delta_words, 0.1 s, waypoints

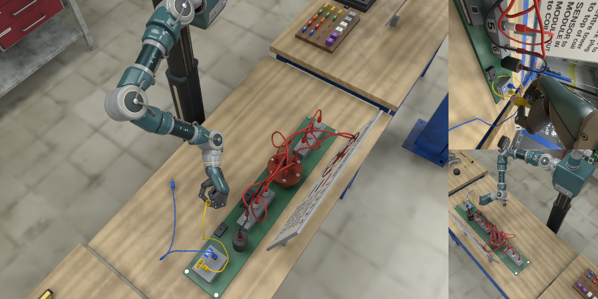R -117 1215 537, -55 55 -63, 81 16 -57, 6, tips 19 32 107, 18 60 108, 7 45 63, -10 43 56, -22 42 51. Base. Camera 2181, -4 85 53, 100 5 0

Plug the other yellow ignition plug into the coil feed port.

R right 2 down 3 near 14 tipnear 5 tipleft 2 close 6t501518489i504481488m500500500r500500500l500500500 B500500500
